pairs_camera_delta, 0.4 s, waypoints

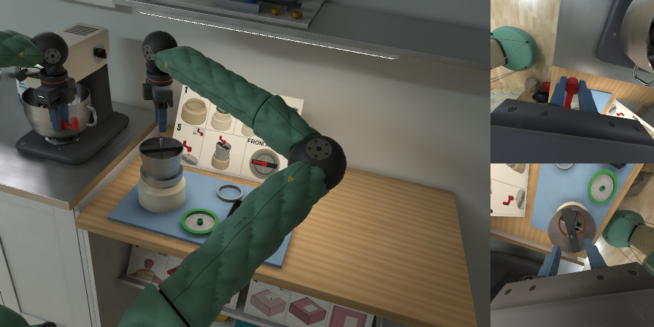R -232 -112 1211, -10 83 55, 32 55 -77, 46. L -502 -107 1201, -9 83 55, 28 -51 81, 23. Camera 872, 9 -83 -55

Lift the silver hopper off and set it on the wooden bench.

R: position x=-8 y=+72 z=+48 rotation rx=-0.1 ry=-0.6 rz=-0.3 | L: position x=+0 y=+0 z=+0 grip=-23
